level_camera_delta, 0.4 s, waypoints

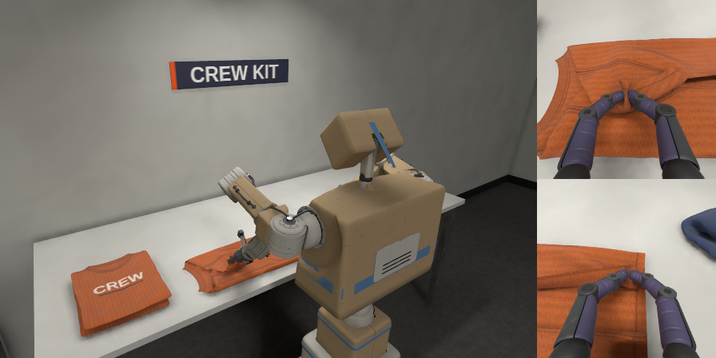R 234 795 1430, -43 62 66, 84 -1 55, 0, tips 0 -6 146, 0 11 147. L -124 782 1092, -41 67 62, 83 0 55, 1, tips 0 8 147, 0 -9 147. Base. Camera 1633, 0 37 93, 100 -1 0

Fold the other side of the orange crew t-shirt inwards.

R498500499500500500500t500528481i500459472 L500500499500500500499t500483492i500522489 B500500500
